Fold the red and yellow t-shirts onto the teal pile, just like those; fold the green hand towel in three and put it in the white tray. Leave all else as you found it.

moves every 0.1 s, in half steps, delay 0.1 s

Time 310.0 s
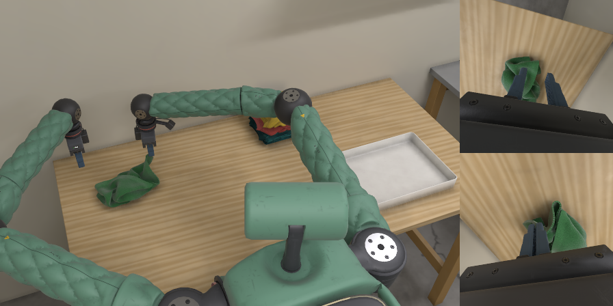C543 R428816586500600500518500402002e551742558 L371806564500600500465500593034e351748438

R503476493
R503486497
hold
hold
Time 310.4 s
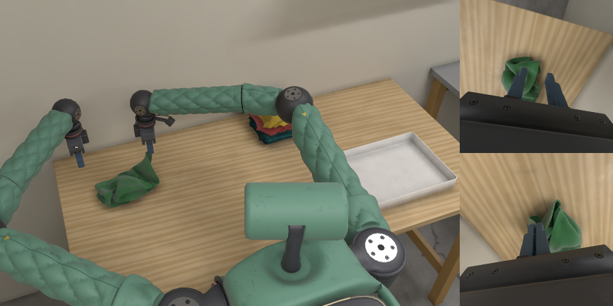C543 R428814586500600499518499402002e552741558 L371806564500600500465500593034e351748438

hold
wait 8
R501482494 L501494494502500498500
R498464490 L498492490503500493500
R495442485e477480489 L494488483506500489500
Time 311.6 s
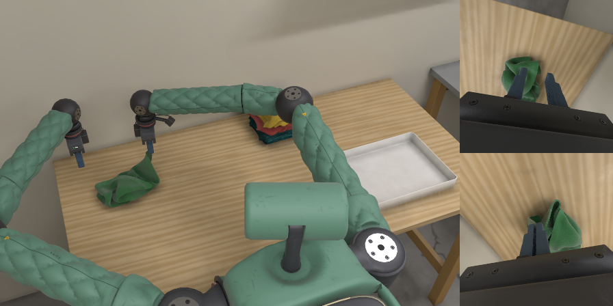C543 R428812586500600499518499402002e552740558 L371806564501600500464500593034e350748437

R494430483 L495484479507500486500
R496422480 L497484476507500484500
R500422482 L499486476507500484500
R502426483e483474487 L504486479505500485500
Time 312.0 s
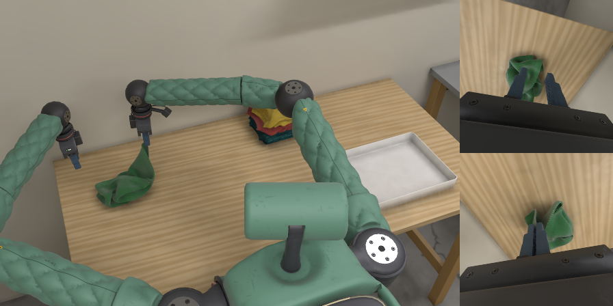C543 R427796582500600500518500402002e552732556 L369803559513599506465499593034e348751429

R504424483 L507484478504500483500
R508424480502500500500 L511484477506502482500
R510424481 L513484477508500482500
R515424482500498500500e494474489 L520484477508500482500
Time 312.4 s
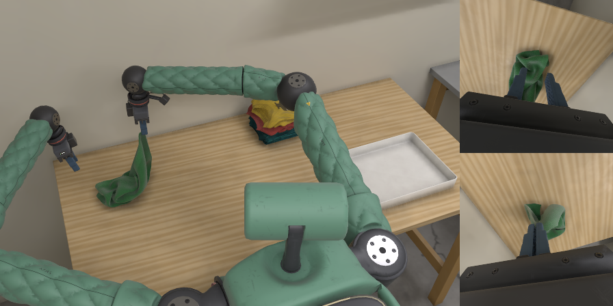C543 R427780578500600501518500402002e553723554 L371800554526596510465500594034e345753422

R517424484498496500500 L520484477508500480500
R521424483500496500500 L523484474508500480500
R523426485500496500500 L523486474506500480500
R527428484500496500500e502478491 L525484474506500480500e496512480
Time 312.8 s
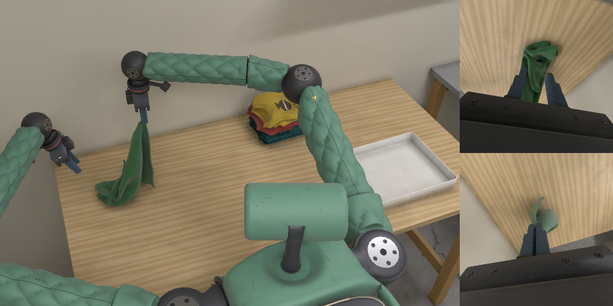C543 R430767575500600500521500402002e557716552 L374798550538591515465499593034e343756414

R529428483500496500500e506474490 L527486472508500480500
R531426481500496500500e506474490 L526482470508500480500
R533428481500496500500e508478492 L528484469508500480500
R535432482500496500500e511482494 L529484471507500478500
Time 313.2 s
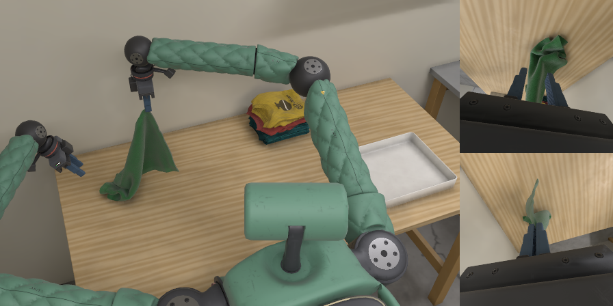C543 R436752572500600501524501403002e563708550 L380796544551584519465500594034e342758406

R539432483498496500500e513482495 L529486471507500478500
R543434480498496500500e515482495 L531486473507502478500
R547438480500496500500e520484496 L533484474510500479500
R551440479500494500500e521484495 L538484477508500480500
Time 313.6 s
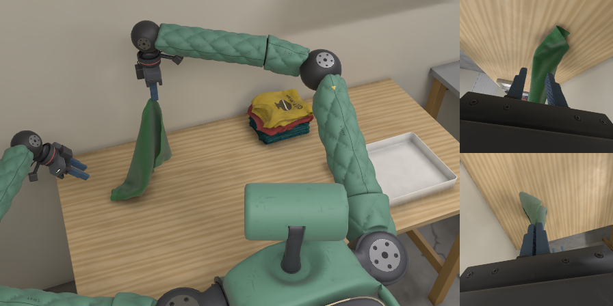C543 R444739568500600500526500404002e570702549 L385793538563574524465500594034e341761398

R553444480e526484496 L543484480506500482500
R555446482500496500500 L548486485506500482500
R560450485500496500500 L553488488507500484500
R562454484500496500500 L556488492507500484500
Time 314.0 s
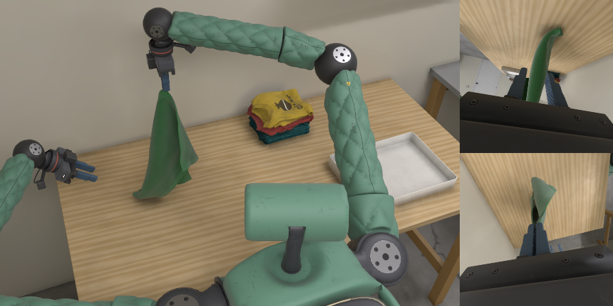C543 R455727564500600501530501404002e581697548 L394791535572563528464500593034e341763393

R564456486500496500500e536490496 L558488495505502485500
R566460485e538490496 L561488497505502485500
R568462485500496498500e540496497 L563488498507500484500
R569464487e541498499 L563490498507500484500
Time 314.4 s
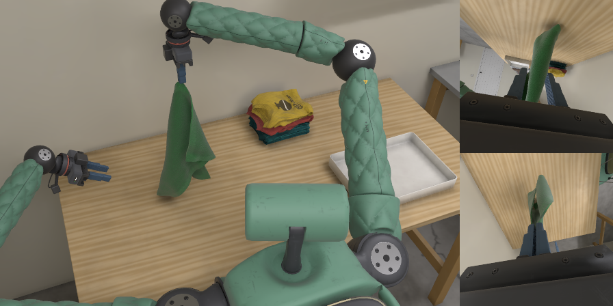C543 R468719561499600501532501405002e593694546 L407789534579554529465500594034e341765393

R569466487498496500500e543500499 L564490500505500485500
R565470488 L558490502505500487500
R557476490500498500500 L549492501504500489500
R543482491e523496495 L539492500504500491500
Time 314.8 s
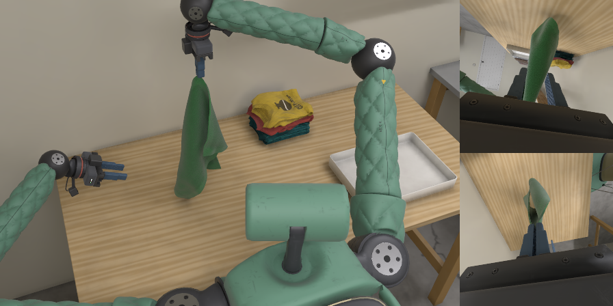C543 R482713559499600500534500406002e604693545 L419788534584544531465500594034e341767395

R531488493500498500500e514488491 L529494500
R518492496e503492495 L516496499502500498500
hold
hold
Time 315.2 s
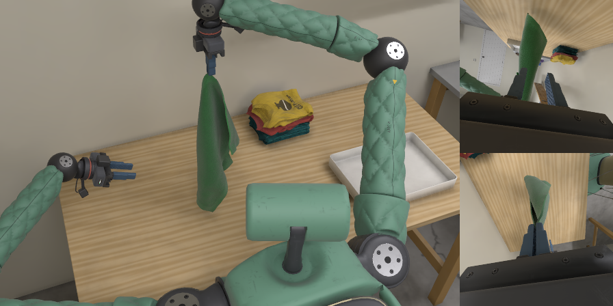C543 R487711558500600500535501406002e608690543 L424787534586540532465500594034e341768395

hold
hold
hold
R505498497
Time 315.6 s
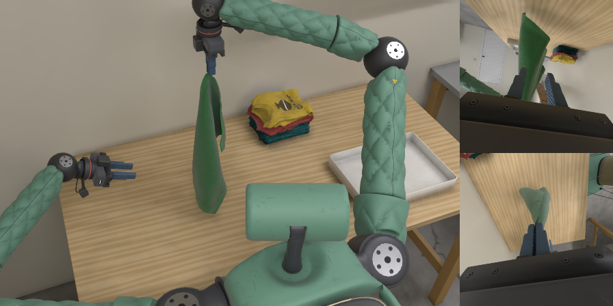C543 R487711558500600500535500406002e608691543 L424787535586540532465500594034e341768395

R505498497
hold
hold
hold
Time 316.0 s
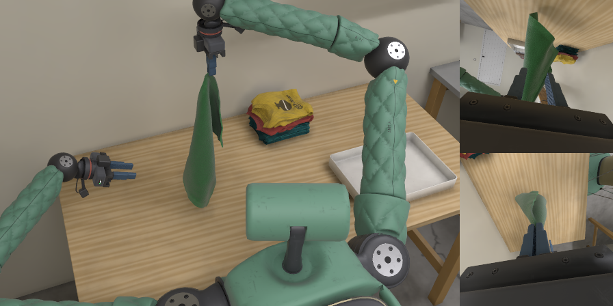C543 R487711558500600500535500406002e609691543 L424787534586540532465500594034e341768395

hold
hold
hold
hold
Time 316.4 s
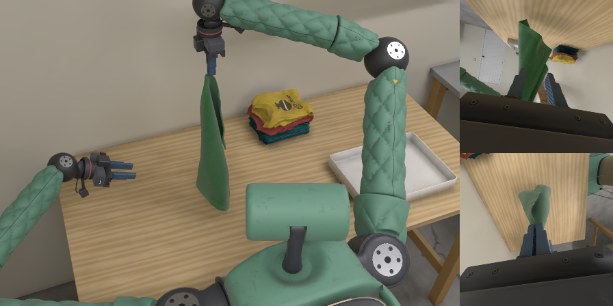C543 R487711558500600500535500406002e609691543 L424787534586540532465500594034e341768395

hold
hold
hold
hold
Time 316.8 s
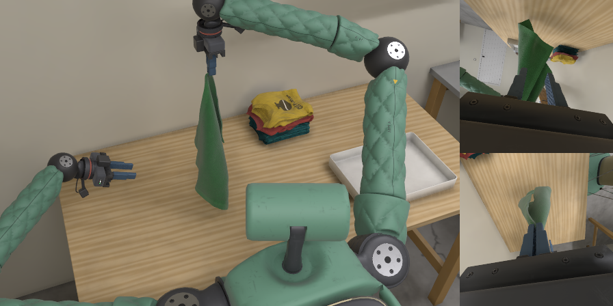C543 R487711558500600500535500406002e609691543 L424787534586540532465500594034e341768395

hold
hold
hold
hold
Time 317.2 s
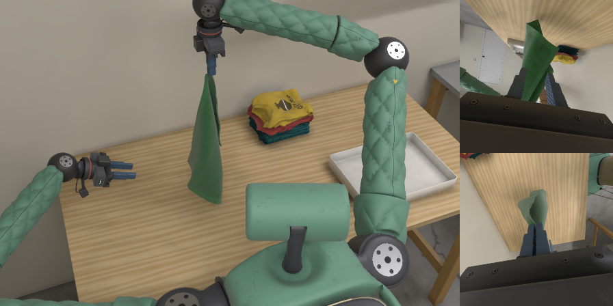C543 R487711558500600500535500406002e609691543 L424787534586540532465500594034e341768395

hold
hold
hold
hold
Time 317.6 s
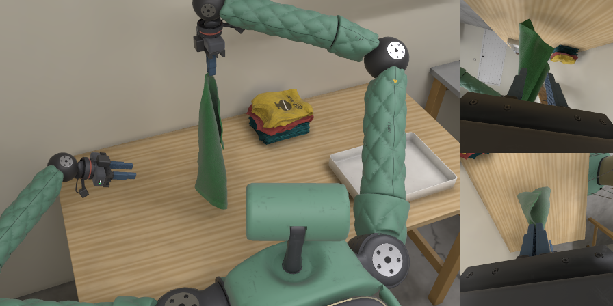C543 R487711558500600500535500406002e609691543 L424787534586540532465500594034e341768395

hold
hold
hold
hold
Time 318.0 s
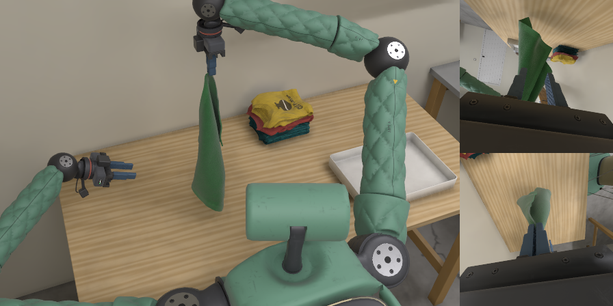C543 R487711558500600500535500406002e609691543 L424787534586540532465500594034e341768395

hold
hold
hold
hold
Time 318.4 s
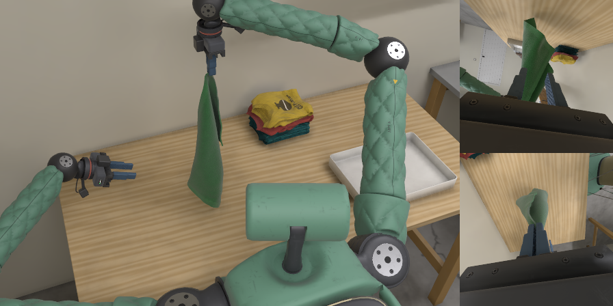C543 R487711558500600500535500406002e609691543 L424787534586540532465500594034e341768395

hold
hold
hold
hold
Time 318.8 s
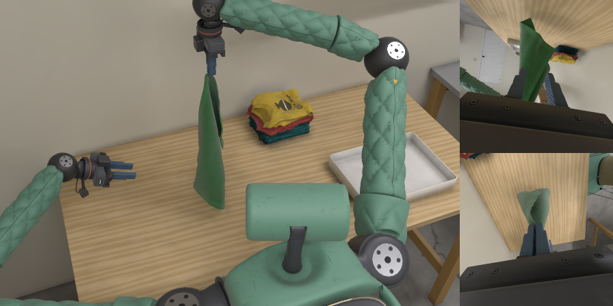C543 R487711558500600500535500406002e609691543 L424787534586540532465500594034e341768395

hold
hold
hold
hold
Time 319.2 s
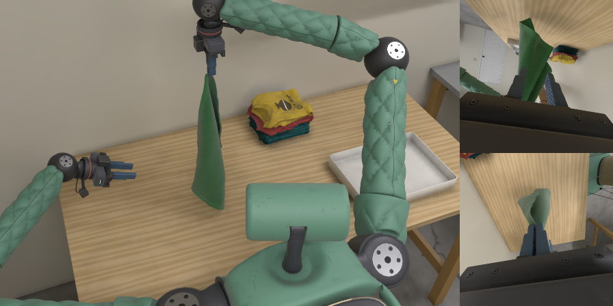C543 R487711558500600500535500406002e609691543 L424787534586540532465500594034e341768395

hold
hold
hold
hold
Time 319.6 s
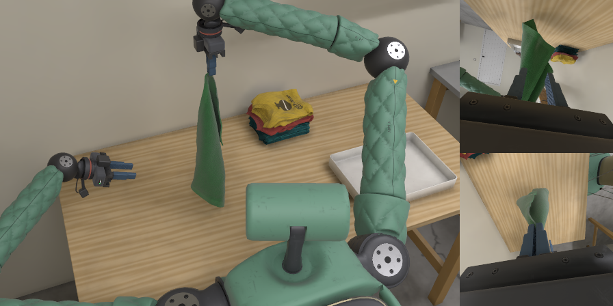C543 R487711558500600500535500406002e609691543 L424787534586540532465500594034e341768395

hold
hold
hold
hold
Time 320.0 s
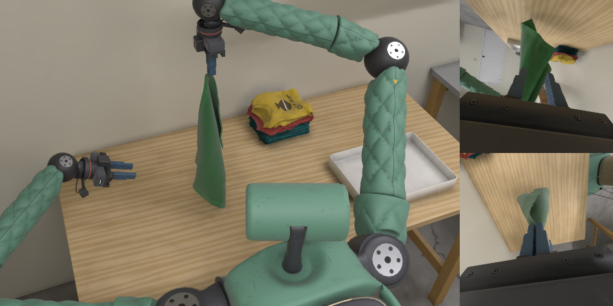C543 R487711558500600500535500406002e609691543 L424787534586540532465500594034e341768395

hold
hold
hold
hold
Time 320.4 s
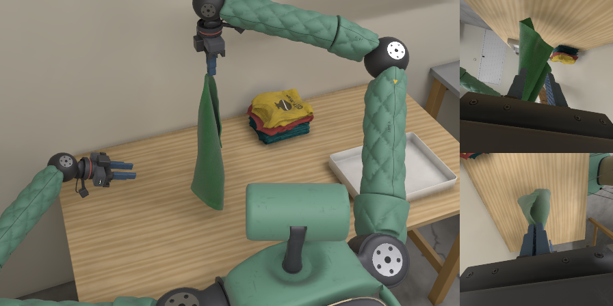C543 R487711558500600500535500406002e609691543 L424787534586540532465500594034e341768395

hold
hold
hold
hold
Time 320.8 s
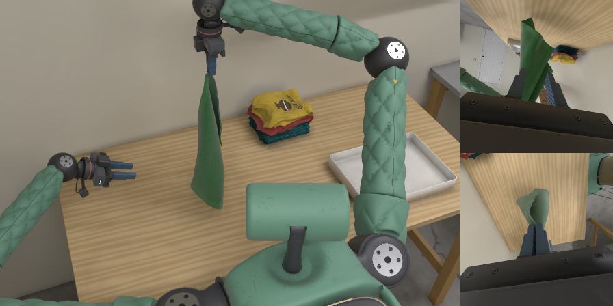C543 R487711558500600500535500406002e609691543 L424787534586540532465500594034e341768395

hold
hold
hold
hold
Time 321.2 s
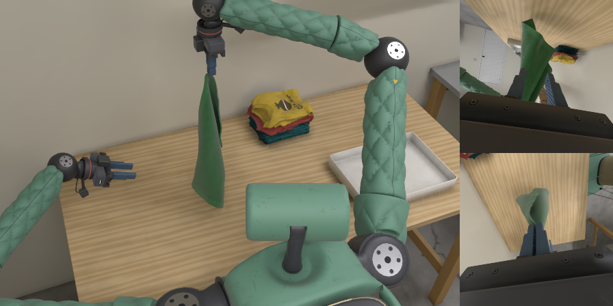C543 R487711558500600500535500406002e609691543 L424787534586540532465500594034e341768395

hold
hold
hold
hold
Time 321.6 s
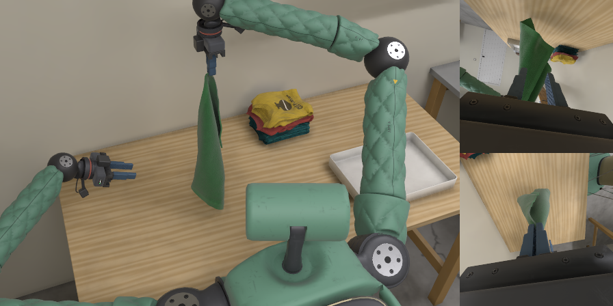C543 R487711558500600500535500406002e609691543 L424787534586540532465500594034e341768395

hold
hold
hold
hold
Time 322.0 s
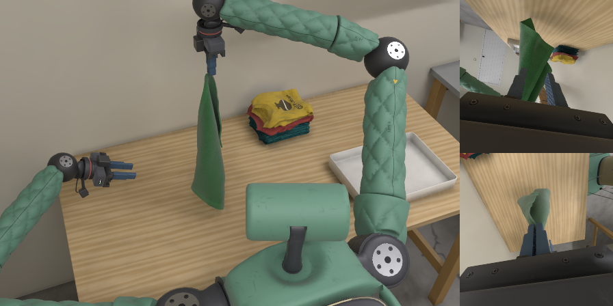C543 R487711558500600500535500406002e609691543 L424787534586540532465500594034e341768395

hold
hold
hold
hold
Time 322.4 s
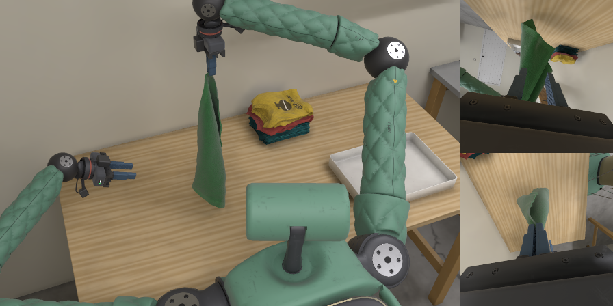C543 R487711558500600500535500406002e609691543 L424787534586540532465500594034e341768395

hold
R504496499500494500500 L501500506500504500500
R504496499500490500500 L499504513500510500500
R504498499500486500500 L498510521500516500500
